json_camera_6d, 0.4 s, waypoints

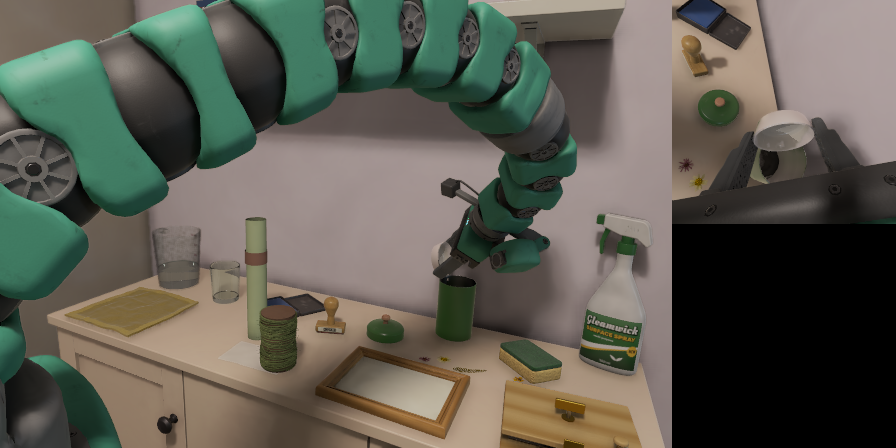R 205 63 854, -34 51 79, 41 -68 61, 62. Camera 404, 3 -97 -22
{"arm": {"position": [0.205, 0.063, 0.854], "rotation": [-0.846, -0.533, -0.026, 0.408, -0.677, 0.612], "gripper": 0.062}}

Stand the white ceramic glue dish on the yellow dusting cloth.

{"arm": {"position": [0.153, 0.061, 0.850], "rotation": [-0.982, -0.173, 0.070, 0.161, -0.597, 0.786], "gripper": 0.058}}
